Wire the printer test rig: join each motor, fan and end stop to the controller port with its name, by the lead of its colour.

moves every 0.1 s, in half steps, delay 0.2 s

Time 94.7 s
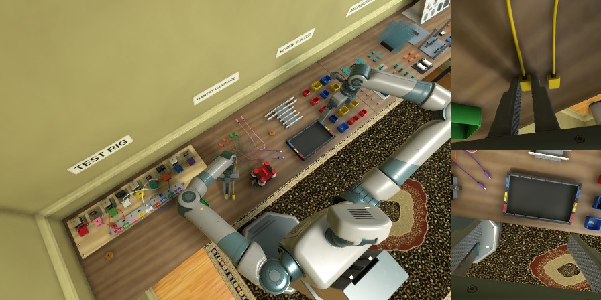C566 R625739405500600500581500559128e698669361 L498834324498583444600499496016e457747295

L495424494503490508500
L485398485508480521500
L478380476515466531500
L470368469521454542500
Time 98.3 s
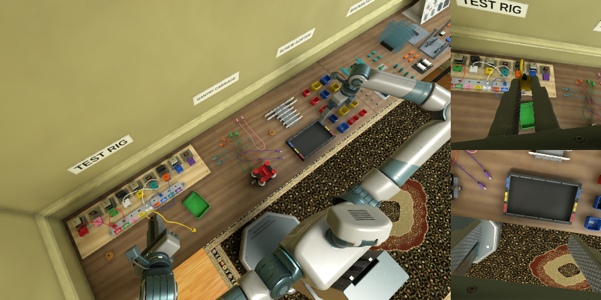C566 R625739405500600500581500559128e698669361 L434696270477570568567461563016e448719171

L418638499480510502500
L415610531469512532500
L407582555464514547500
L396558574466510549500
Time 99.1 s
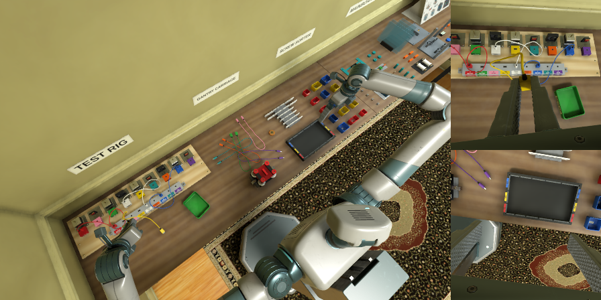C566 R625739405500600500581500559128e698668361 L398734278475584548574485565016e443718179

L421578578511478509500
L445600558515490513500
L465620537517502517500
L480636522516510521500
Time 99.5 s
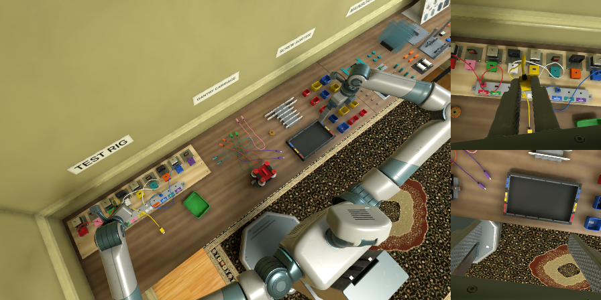C566 R625739405500600500581500559128e698669361 L381746293465582545565487574016e439717188

L489644515516516523500
L493646513514518525500
L493646513514518527500
L495646516512516527500e498528500
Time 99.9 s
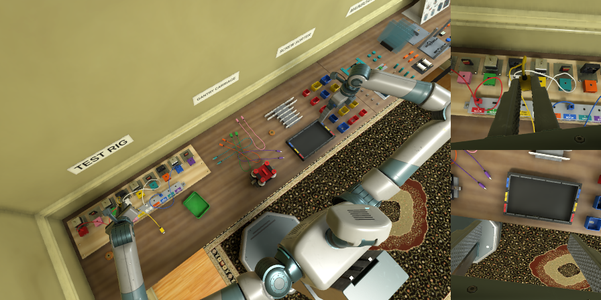C566 R625738405500600500581500559128e698669361 L376771297458573554571489570016e441726182

L495646514512514525500e493524513
L499632514510514521500
L503618512509512517500
L507602511505508512500
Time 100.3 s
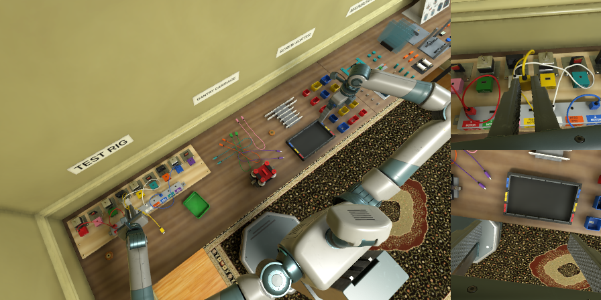C566 R625739405500600500581500559128e698668361 L374794298453563562577496564016e441730182

L507590507503506506500
L506570504
L504550500
L504530500
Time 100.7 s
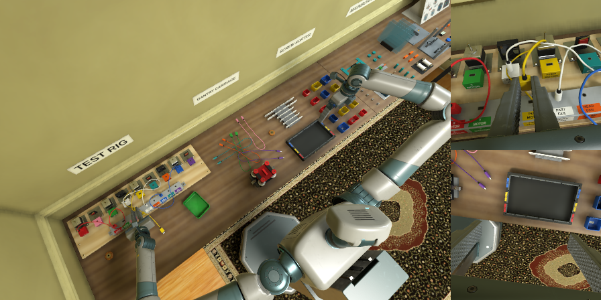C566 R625739405500600500581500559128e698669361 L374814299451556567581500559016e440737186

hold
hold
hold
hold
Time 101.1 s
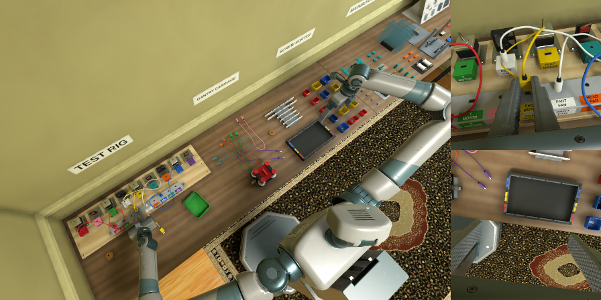C566 R625739405500600500581500559128e698669361 L374821299452556567581500558016e439740188

hold
hold
L504500500
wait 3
L500504496500498502500
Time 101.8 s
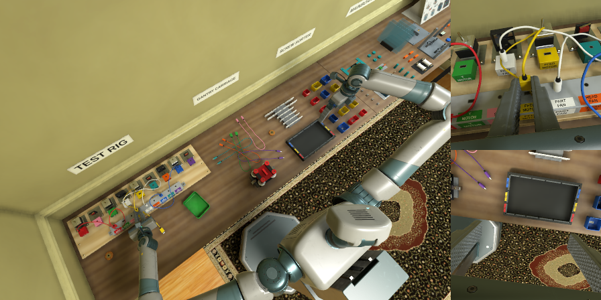C566 R625739405500600500581500559128e698668361 L374820300452556567581500558016e439740188

L499506492
L499508492
L498508494
L500508496
L502506500
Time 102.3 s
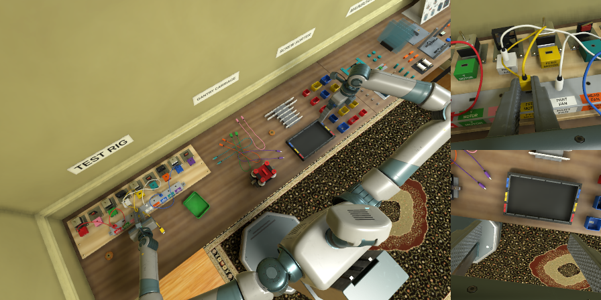C566 R625739405500600500581500559128e698668361 L374821299451556567581501559016e440741188

L505502506
L509502513
L513500515
L511500515
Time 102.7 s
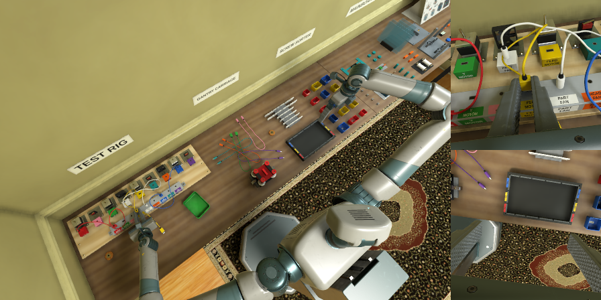C566 R625739405500600500581500559128e698668361 L374822299451556567581501559016e439742189

L509500511
L504498504
L498496494
L495494486
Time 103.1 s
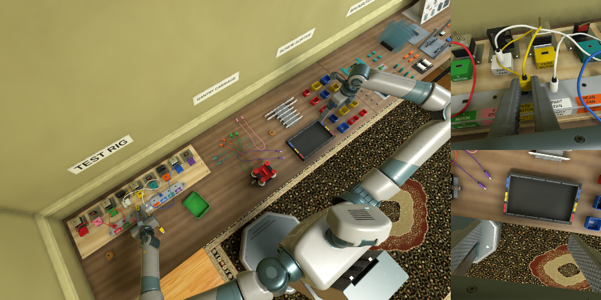C566 R625739405500600500581500559128e698668361 L375822302451556567581501559016e439742190

L495494486
hold
hold
hold
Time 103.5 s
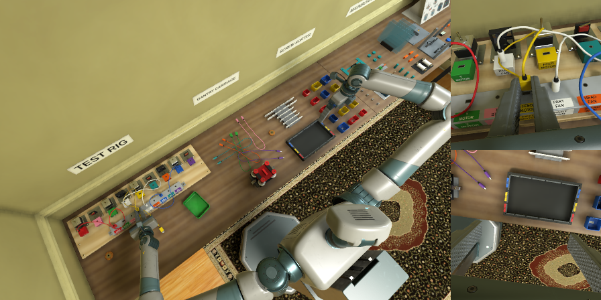C566 R625739405500600500581500559128e698669361 L375821300451556567581501559016e439741188

hold
hold
L502502498
hold
L502502498
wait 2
L502504498
L502508498
L504514498502500500500
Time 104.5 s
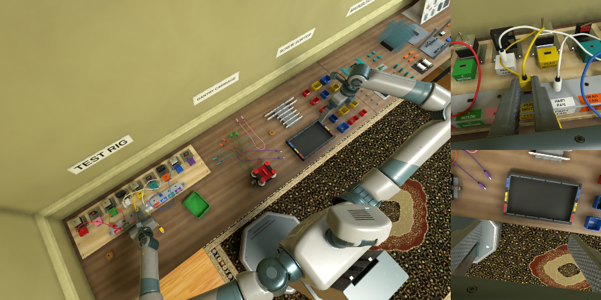C566 R625739405500600500581500559128e698668361 L374821300451556567581501559016e439741188

L504520498
L504526496
L504528494
L504534494498500498500
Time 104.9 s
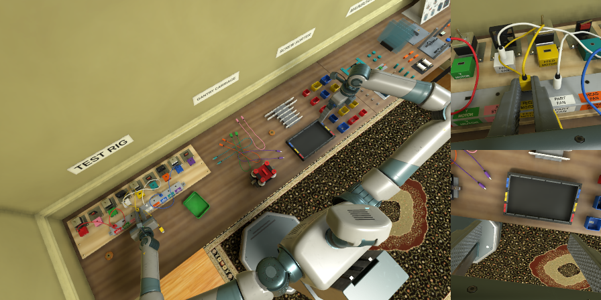C566 R625739405500600500581500559128e698668361 L375823300450555568581500559016e440743188

L506538495
L506536495
hold
hold
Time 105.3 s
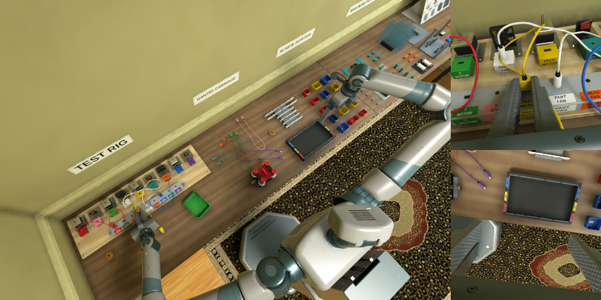C566 R626739405500600500581500559128e698668361 L375824300450553568581500559016e440746188

hold
hold
L504516496
L502506498
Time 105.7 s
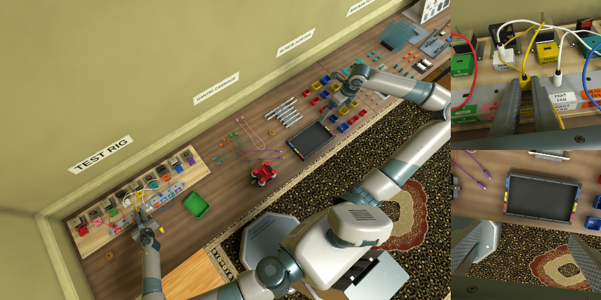C566 R625739405500600500581500559128e698668361 L375825300450553568581500559016e440746188

L502502498
L502500498498500498512
hold
hold
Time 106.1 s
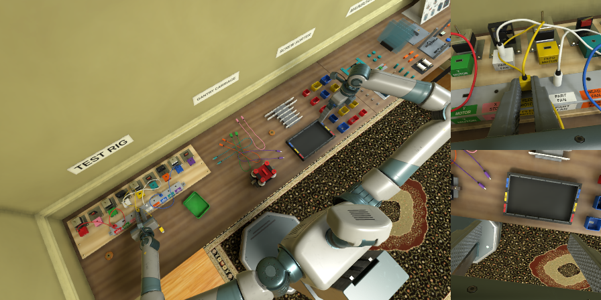C566 R625739405500600500581500559128e698669361 L374825300451555567581500559028e440744189

hold
hold
L506494495
L511486489
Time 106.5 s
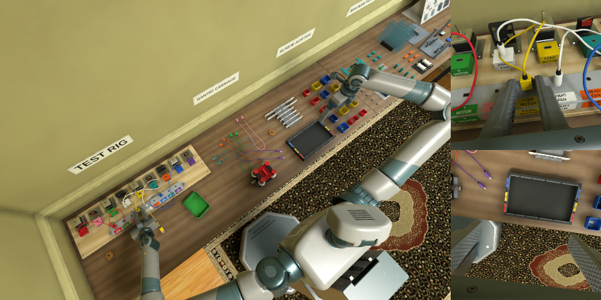C566 R625739405500600500581500559128e698669361 L375825300451555567581500559028e440744189

L518472479500500498500
L520458474498500496500
L522448478499500490500
L519440486499500486500
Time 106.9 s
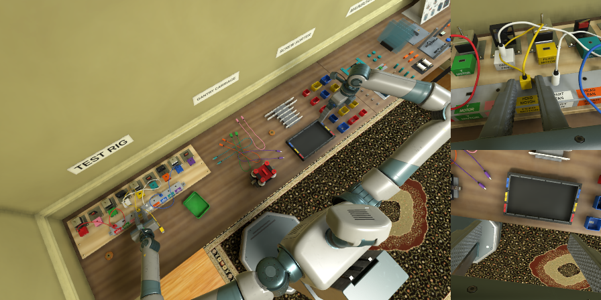C566 R625739405500600500581500559128e698668361 L377820297451556567581499559028e441740185

Re496498502 L517440491497498482500e505456482
L515442493490500481500
L514444495482500480500
L518444497476502480503
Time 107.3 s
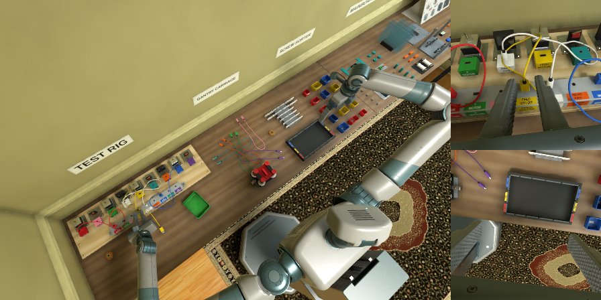C566 R625739405500600500581500559128e698669361 L379811295455561566580493560028e442735181

L522448496462506479500
L527450492446512475500
L541464493437520467500
L561486495440524455500
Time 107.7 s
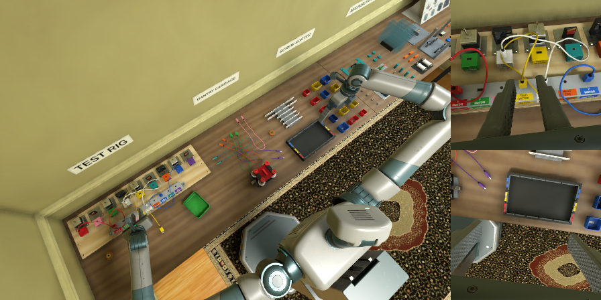C566 R625738405500600500581500559128e698669361 L382800293467580551580496559031e440728185

L577512496446524445500e466462618
L585532495455522440500e470476622
L578540482450514444500e475484628
L561544465442504453500e481496633
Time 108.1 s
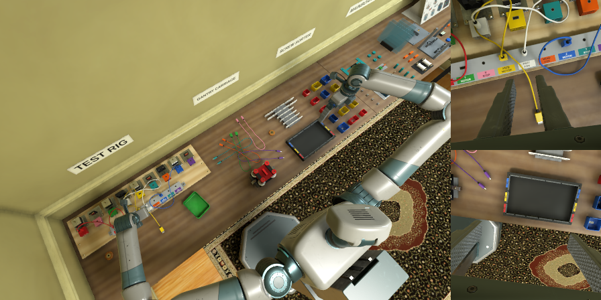C566 R625739405500600500581500559128e698669361 L394800293500597523586488549031e434722203

L542536451432496468500e487496637
L527534440425490480500e495502638
L517526445433490490500
L510520457446492496500
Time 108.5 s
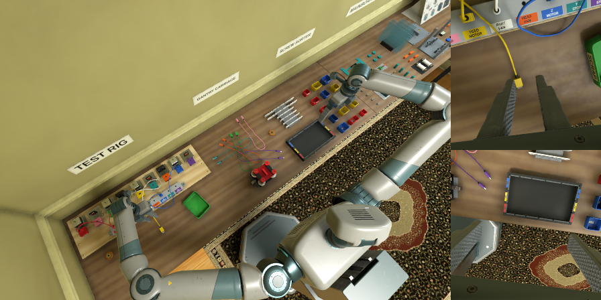C566 R625739405500600500581500559128e698669361 L403807285524596485583488554031e432721226

L504510472466496497500
L503506484
hold
hold
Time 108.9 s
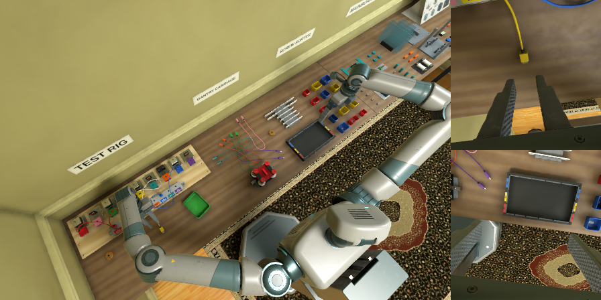C566 R625739405500600500581500559128e698669361 L404810280528588463581499559031e432723239

hold
L500504500
L502514498498500500500
L504530496494498498500
L507550493491498493500
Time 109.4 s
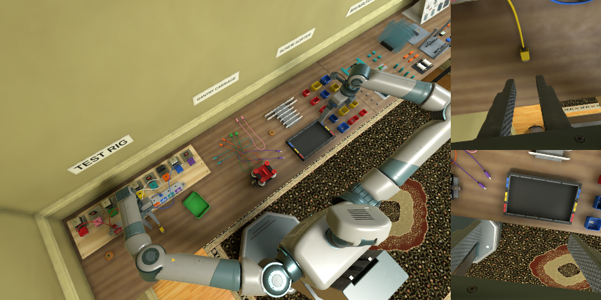C566 R625739405500600500581500559128e698669361 L404810279528588462581500559031e432724239

L509566493489498491500
L508562495489500493500
L506548497492500495500
L504526496
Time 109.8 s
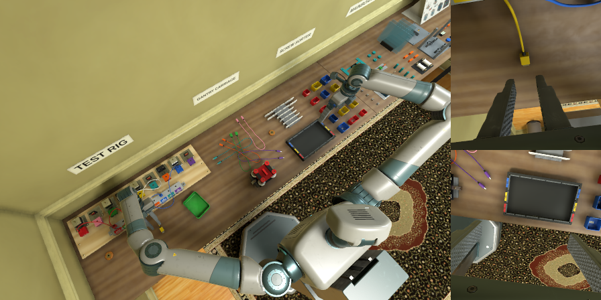C566 R625739405500600500581500559128e698669361 L405817279531585458580500560031e432729244

hold
hold
hold
hold
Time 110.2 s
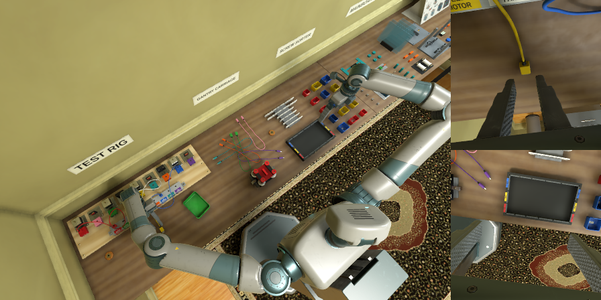C566 R625739405500600500581500559128e698669361 L405823278533583455580500560031e433734248

hold
hold
L504510496
L506522495
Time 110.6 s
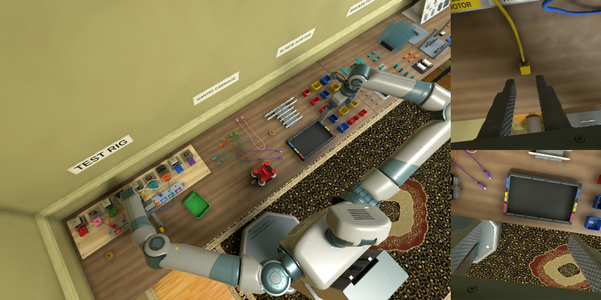C566 R625739405500600500581500559128e698669361 L405823278533583455580500560031e433734248

L509536491e501512510
L509544489500500498500
L507544489
L507536491
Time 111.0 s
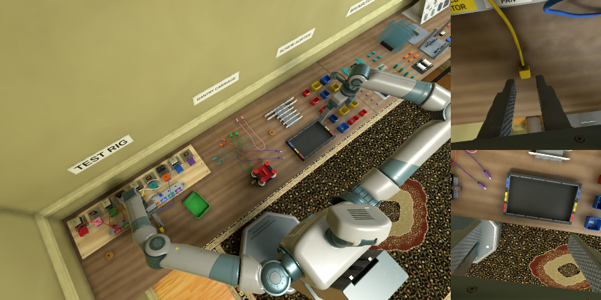C566 R625739405500600500581500559128e698669361 L406829277533583455580500560031e433736248

L504524494
L504516494
hold
L502504498500500502469
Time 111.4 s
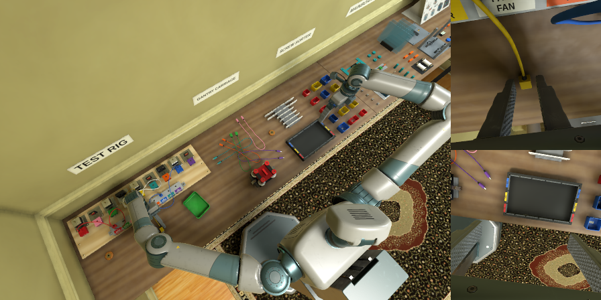C566 R625739405500600500581500559128e698669361 L407833276534583455580500560031e434739249

hold
hold
L500502498500500500500
L500500498
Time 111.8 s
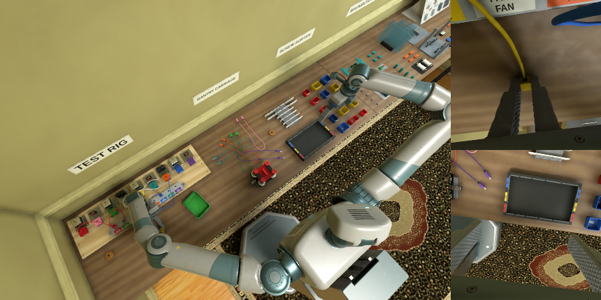C566 R625739405500600500581500559128e698669361 L407834276533583455580500560016e434739248

L500490498
L500474500
L496452504502502504500
L489432511505506510500
Re494496502 L474416526512512525500e493422465
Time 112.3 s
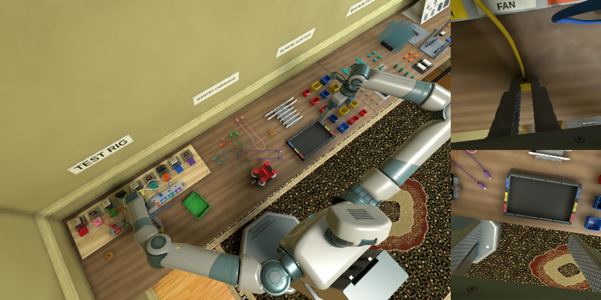C566 R625739405500600500581500559128e698669361 L407831276533583455580500560016e433737247

L456408543519520540500e495408457
L439408559524528552500e498420452
L428410570527532562500e500436450
L426422574533528567500e501452442
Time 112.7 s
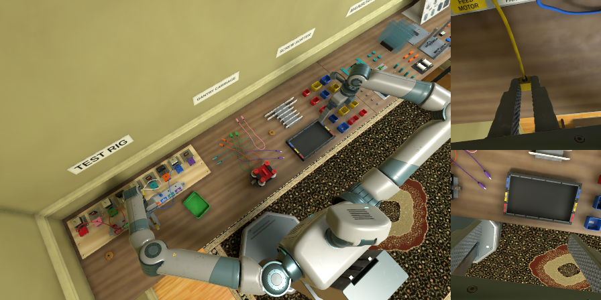C566 R625739405500600500581500559128e698669361 L401817282514591460584510553016e432722239

L430438572541520566500
L439464563556508557500
L447486558570500550500
L451502554581494543500
